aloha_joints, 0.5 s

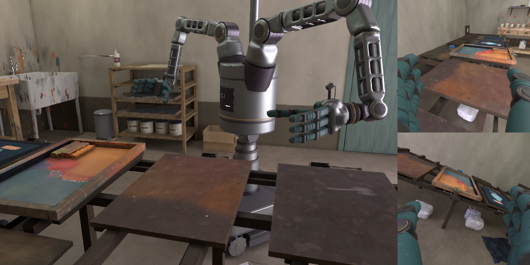R joints 82 57 13 104 57 73 -105, 477 -450 213, 74 67 -7, 64 -66 39, 202, tips 0 -119 232, 37 116 235, 0 116 235, -37 116 235. L joints 94 54 11 87 63 86 -69, 388 718 261, 92 -39 -7, -40 -92 0, 202, tips 0 120 232, 37 -117 234, 0 -117 234, -37 -117 234. Torso joints 155. Camera 1210 1551 548, -46 -84 -28, -87 49 -1
[1.644, 0.946, 0.190, 1.518, 1.096, 1.502, -1.202, 1.00, 0.000, 0.120, 0.232, 0.037, -0.117, 0.234, 0.000, -0.117, 0.234, -0.037, -0.117, 0.234, 1.435, 0.995, 0.228, 1.821, 0.992, 1.266, -1.839, 1.00, 0.000, -0.119, 0.232, 0.037, 0.116, 0.235, 0.000, 0.116, 0.235, -0.037, 0.116, 0.235, 0.155]

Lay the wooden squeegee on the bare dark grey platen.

[1.643, 0.943, 0.188, 1.523, 1.099, 1.503, -1.205, 1.00, 0.000, 0.120, 0.232, 0.037, -0.117, 0.234, 0.000, -0.117, 0.234, -0.037, -0.117, 0.234, 1.437, 0.994, 0.230, 1.824, 0.992, 1.264, -1.839, 1.00, 0.000, -0.119, 0.232, 0.037, 0.116, 0.235, 0.000, 0.116, 0.235, -0.037, 0.116, 0.235, 0.109]
